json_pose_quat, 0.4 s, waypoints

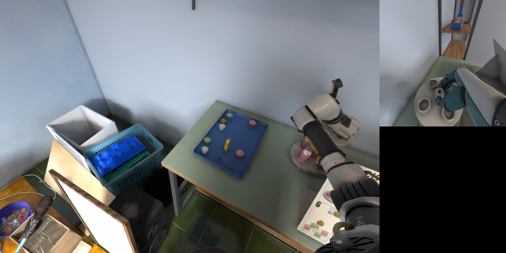R 364 -770 218, 34 -46 -82, -79 -61 1, 16, tips 15 31 124, 24 63 126, 6 61 125, -10 43 56, -22 41 51. Base. Head -20 43. Camera 83 -44 731, 67 -24 -70, -34 -94 0
{"arm": {"position": [0.364, -0.770, 0.218], "rotation": [0.136, 0.857, -0.421, 0.266], "gripper": 0.016, "thumb": [0.015, 0.031, 0.124], "index": [0.024, 0.063, 0.126], "middle": [0.006, 0.061, 0.125], "ring": [-0.010, 0.043, 0.056], "little": [-0.022, 0.041, 0.051]}, "base": [0.000, 0.000, 0.000], "head": [-0.352, 0.752]}

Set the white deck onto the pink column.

{"arm": {"position": [0.364, -0.770, 0.187], "rotation": [0.135, 0.858, -0.419, 0.263], "gripper": 0.002, "thumb": [0.018, 0.046, 0.119], "index": [0.023, 0.053, 0.123], "middle": [0.006, 0.055, 0.122], "ring": [-0.010, 0.044, 0.056], "little": [-0.021, 0.041, 0.051]}}
